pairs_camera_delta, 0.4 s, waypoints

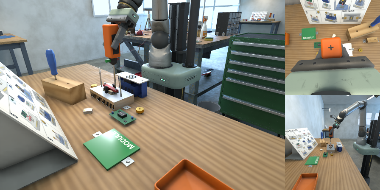R -109 -174 602, -42 91 -2, -68 -30 68, 42. Base. Camera 321, -2 -91 -42

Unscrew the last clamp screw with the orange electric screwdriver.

position x=+0 y=+16 z=+6 rotation rx=+0.0 ry=+0.0 rz=+0.0 grip=-10
